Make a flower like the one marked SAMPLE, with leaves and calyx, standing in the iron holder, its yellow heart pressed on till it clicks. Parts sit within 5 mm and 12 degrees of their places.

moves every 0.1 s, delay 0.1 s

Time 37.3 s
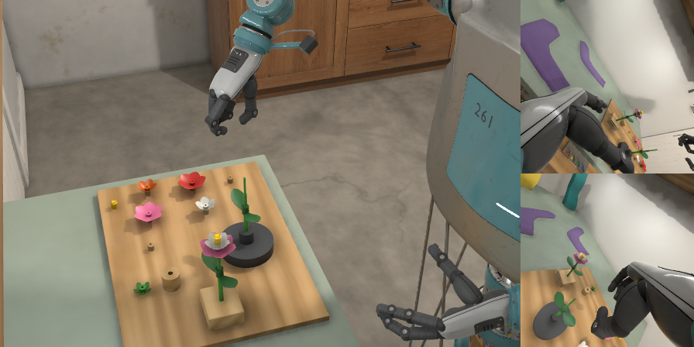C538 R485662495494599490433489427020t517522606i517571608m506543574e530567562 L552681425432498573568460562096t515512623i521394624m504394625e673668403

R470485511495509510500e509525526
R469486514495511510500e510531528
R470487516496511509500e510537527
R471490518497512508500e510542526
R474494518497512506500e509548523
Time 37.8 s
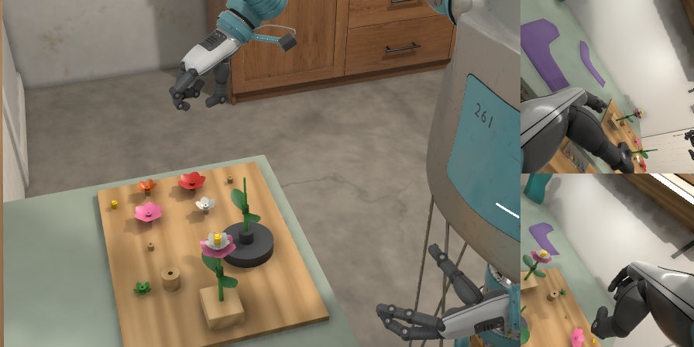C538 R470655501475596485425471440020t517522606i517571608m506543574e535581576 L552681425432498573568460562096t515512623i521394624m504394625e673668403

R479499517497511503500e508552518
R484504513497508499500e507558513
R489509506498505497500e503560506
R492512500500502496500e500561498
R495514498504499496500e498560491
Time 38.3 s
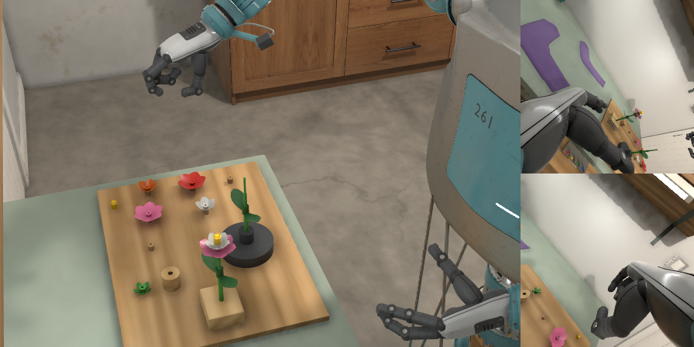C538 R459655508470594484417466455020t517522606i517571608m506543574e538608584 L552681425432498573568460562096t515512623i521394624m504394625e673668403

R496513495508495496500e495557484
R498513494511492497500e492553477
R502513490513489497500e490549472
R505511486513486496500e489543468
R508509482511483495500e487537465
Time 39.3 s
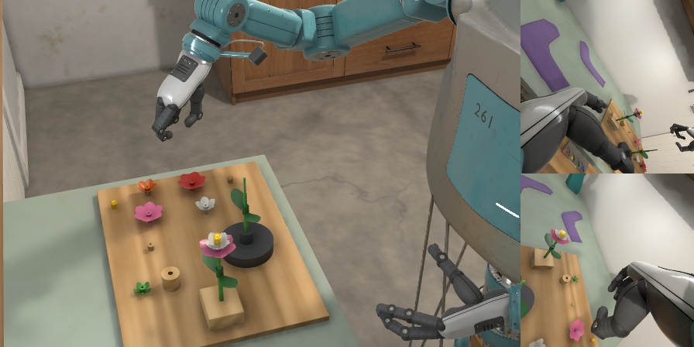C538 R464665496485599505443495418020t517522606i517571608m506543574e529652557 L552681425432498573568460562096t515512623i521394624m504394625e673668403

R508499486503488499500e494508480
R506499490502491499500e495505486
R503499494501495499500e497503492
R501499498500498500500
hold
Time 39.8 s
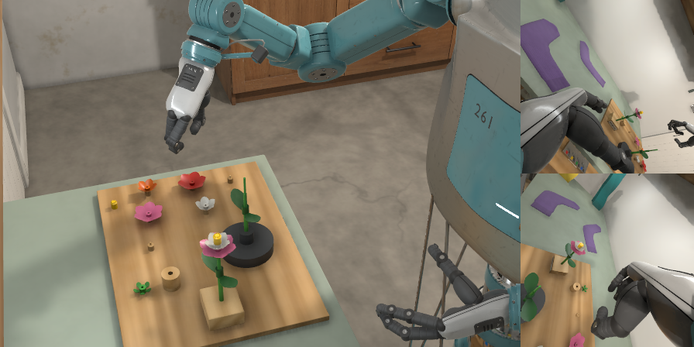C538 R467665489486599507460500409020t517522606i517571608m506543574e526655548 L551681425432498573568460562096t515512623i521394624m504394625e673668403

R500500500
hold
hold
R496506495
R489516486500499500500
R482527478
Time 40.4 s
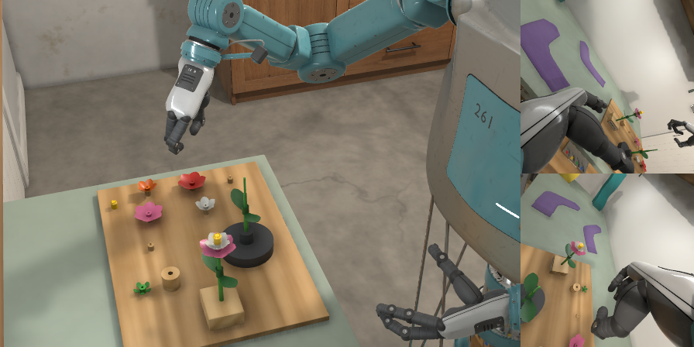C538 R467665488486599506460500408020t517522606i517571608m506543574e526656547 L552681425432498573568460562096t515512623i521394624m504394625e673668403

R478534473500499500500
R477538471500498500500
R476540470
R477542471500498501500
R478543473500498501500
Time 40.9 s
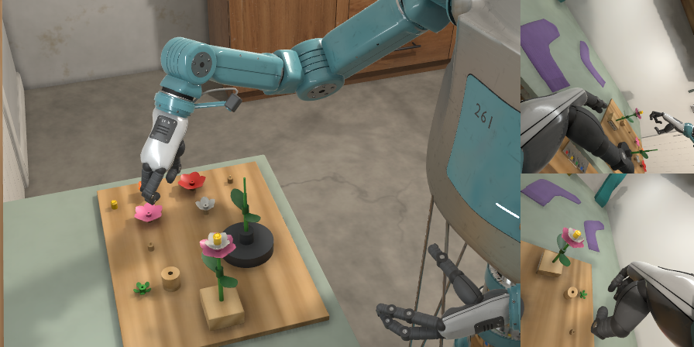C538 R456683475486599506463501407020t517522606i517571608m506543574e523658535 L552681425432498573568460562096t515512623i521394624m504394625e673668403

R480544475500497501500
R482545478500497501500
R486542482499497501500
R490537487499498501500
R494530492500498501500
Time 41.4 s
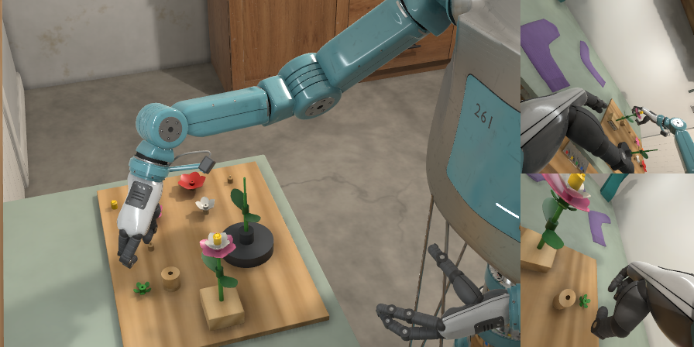C538 R446705463486599505467500405020t517522606i517571608m506543574e520657519 L552681425432498573568460562096t515512623i521394624m504394625e673668403

R497523496
R498514499500499501500
hold
hold
R500501500
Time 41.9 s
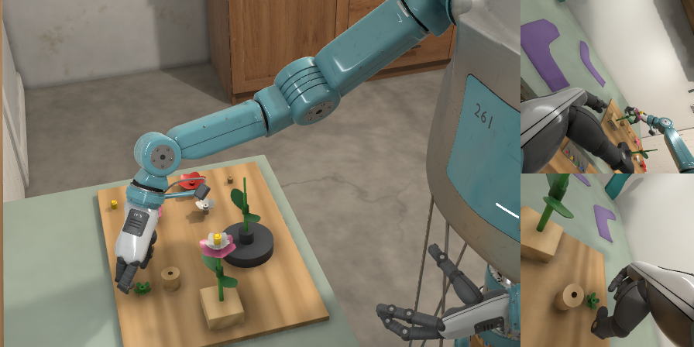C538 R444715461485599505470500405020t517522606i517571608m506543574e518655513 L552681425432498573568460562096t515512623i521394624m504394625e673668403

R500507500
R500512500
R500515500
R500514499
R500511500
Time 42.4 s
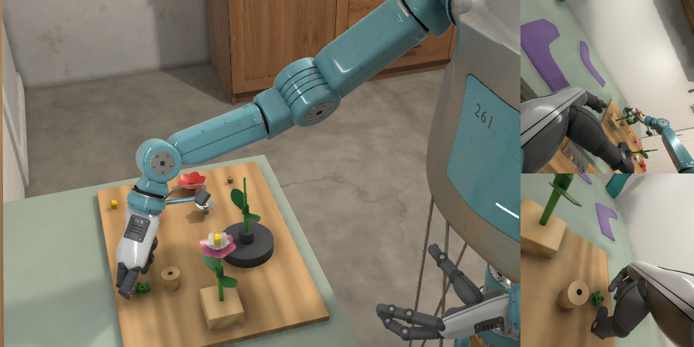C538 R444720461485599505470500405020t517522606i517571608m506543574e518655511 L552681425432498573568460562096t515512623i521394624m504394625e673668403

R500507500
R500504500
hold
hold
hold
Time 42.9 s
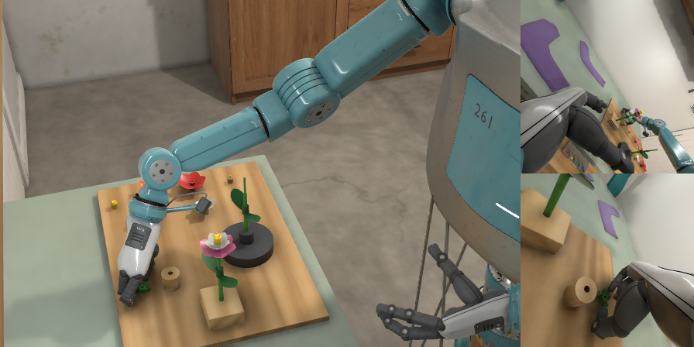C538 R444723461485599505470500405020t517522606i517571608m506543574e518654509 L552681425432498573568460562096t515512623i521394624m504394625e673668403

Rt501505501i501495500
hold
Ri501495500
Rt500502500i500495500
Ri500495500
Rt500502500i500495500
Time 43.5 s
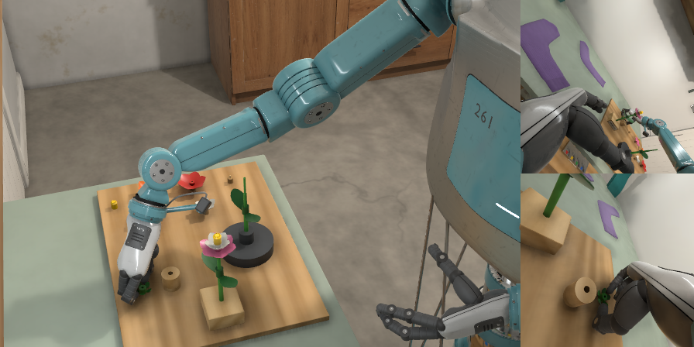C538 R444723461485599505470500405012t517527607i518564608m506543574e518654509 L552681425432498573568460562096t515512623i521394624m504394625e673668403

Rt500503500i501494500
Rt501504500i501494500
Rt500500499i500499499
Rt500501498i500499498m500500498
R500500500m500500497
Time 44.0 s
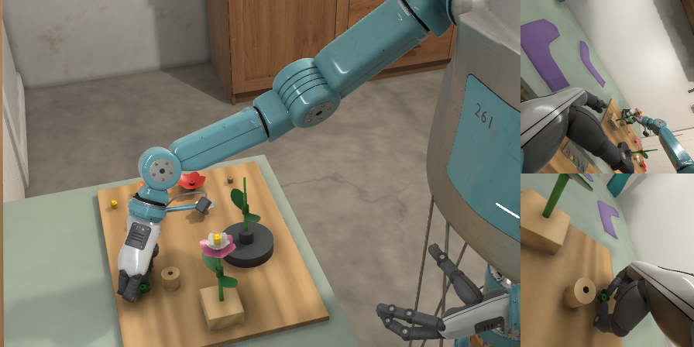C538 R444723461485599505470500405008t517528607i518560608m506543574e518654509 L552681425432498573568460562096t515512623i521394624m504394625e673668403

R500496500t500504499i500497499m500500497
R500492500m500500497
R500490500
R500490500
R500491500
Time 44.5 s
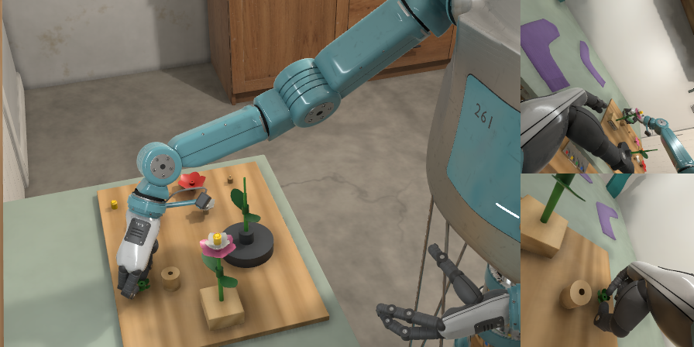C538 R444720460485599505470500405007t517530607i518561609m506543570e518655510 L552681425432498573568460562096t515512623i521394624m504394625e673668403

R500493500
Rm500500499
hold
hold
R504491503
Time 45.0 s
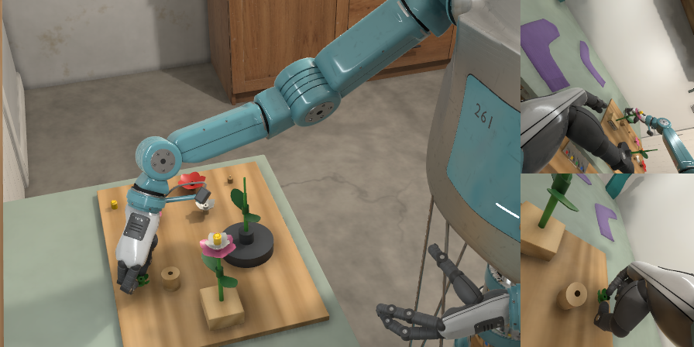C538 R444718461485599505470500405007t517530607i518561609m506543569e519655512 L552681425432498573568460562096t515512623i521394624m504394625e673668403

R510481506500501500500
R519473512
R528469517500502500500
R533467520
R535467521500502500500
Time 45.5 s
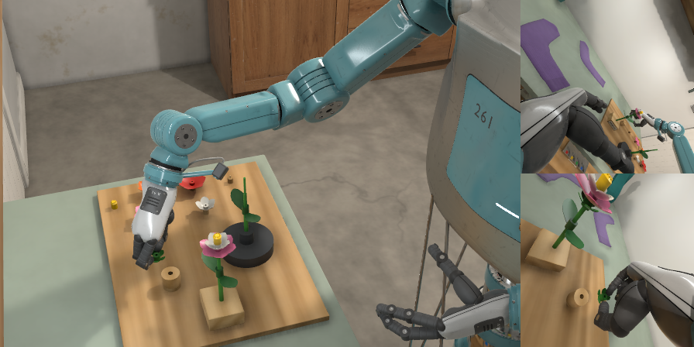C538 R453706466484599505467500405007t517531607i518561609m506543569e524661524 L552681425432498573568460562096t515512623i521394624m504394625e673668403

R536467522500502500500
R537468523500502500500
R537469523500502500500e518503530
R537470523e517501527
R536472522500502499500
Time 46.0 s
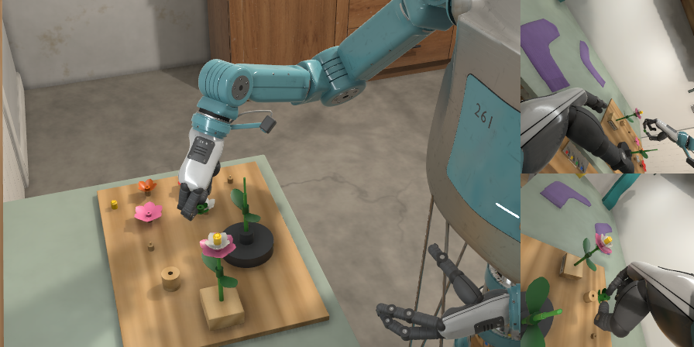C538 R472689477483598506464499407007t517531607i518561609m506543569e534665542 L552681425432498573568460562096t515512623i521394624m504394625e673668403

R534474521
R530480519500502500500
R525487516
R516497509
R507505504501500499500
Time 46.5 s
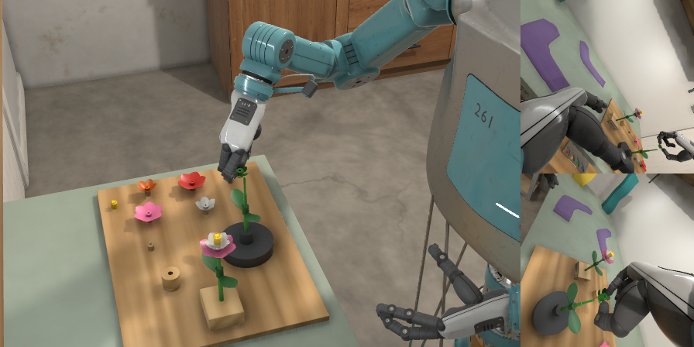C538 R488679487482598506462499408007t517531607i518561609m506543569e542664555 L552681425432498573568460562096t515512623i521394624m504394625e673668402

hold
R500503501
hold
hold
hold
R499502499
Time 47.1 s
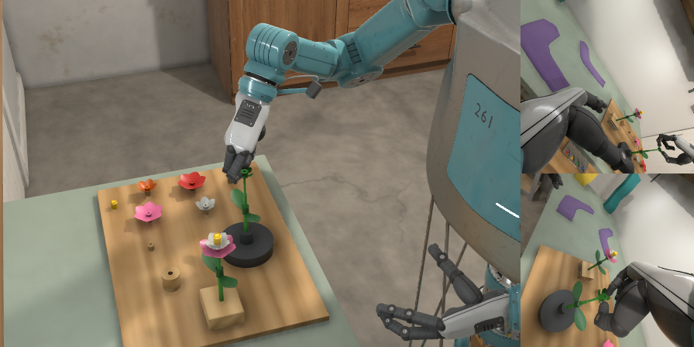C538 R489680487483598507462500408007t517531607i518561609m506543569e544664556 L552681425432498573568460562096t515512623i521394624m504394625e673668403

R499504499
R499504499
R500502500t500501499i501495498
hold
hold
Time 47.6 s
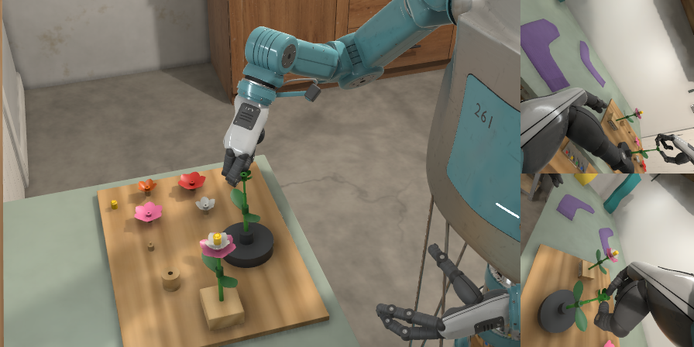C538 R489682487483598507462500408007t518530607i518561609m506543569e544664556 L552681425432498573568460562096t515512623i521394624m504394625e673668403

hold
R500503500
R500507500
R501510500
R501512500
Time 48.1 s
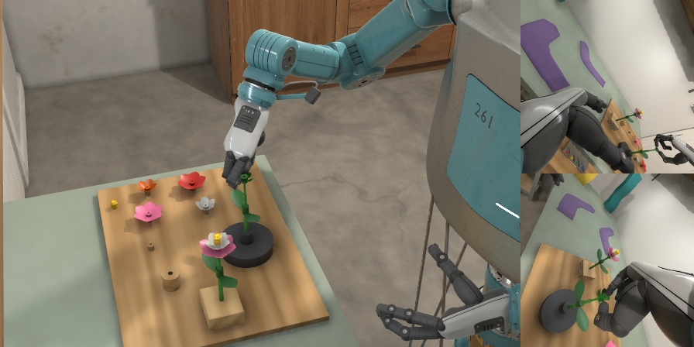C538 R489683487483598507462500408007t518530607i518561609m506543569e545665556 L552681425432498573568460562096t515512623i521394624m504394625e673668403

R500512500
R500512500
R500509500
R500506500
R500503500
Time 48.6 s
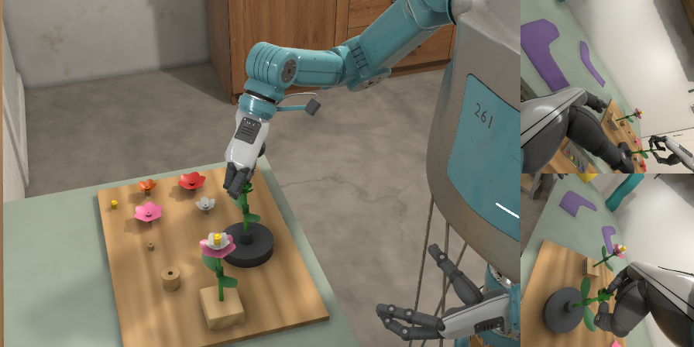C538 R489689487483598507462500408007t518530607i518561609m506543569e548666557 L552681425432498573568460562096t515512623i521394624m504394625e673668403

hold
hold
hold
Rt500501500i500498499
Rt500500499i500499500
Rt500499500i500501500
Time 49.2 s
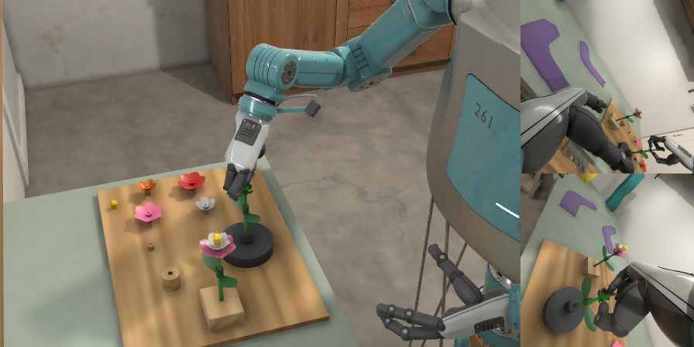C538 R489689487483598507462500408007t518530607i518561609m506543569e548666557 L552681425432498573568460562096t515512623i521394624m504394625e673668403

Rt500498500i500502500
Rt500497501i500503500
Rt500496500i500505500m500500501
Rt499492500i499510499m500500503
Rt497490501i498513499m500500504
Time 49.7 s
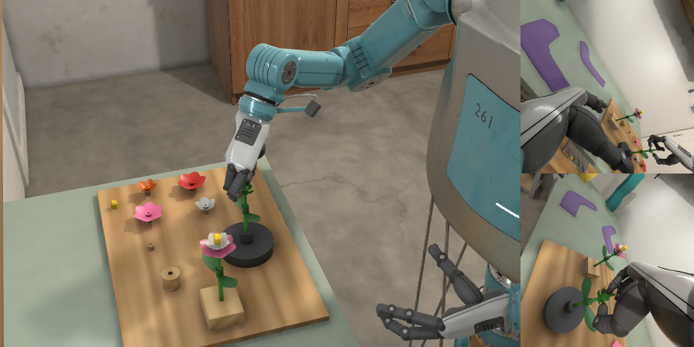C538 R489689487483598507462500408013t518526607i518565609m506543569e548666557 L552681425432498573568460562096t515512623i521394624m504394625e673668403

Rt498488504i498513502m500500504
Rt499492502
Ri499504502
Rm500500501
R500494500
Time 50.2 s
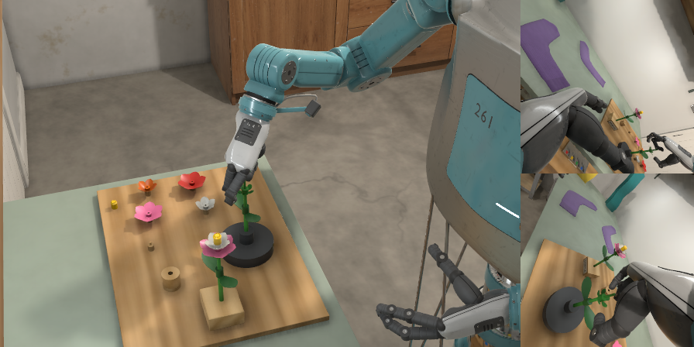C538 R489689487483598507462500408034t515513610i515580611m506543574e548666557 L552681425432498573568460562096t515512623i521394624m504394625e673668403

R500484500e494498498
R496479501499502500500e491498497
R491483503499506499500e492498496
R484493507498511498500e495500496
R478503510498514498500e498503494
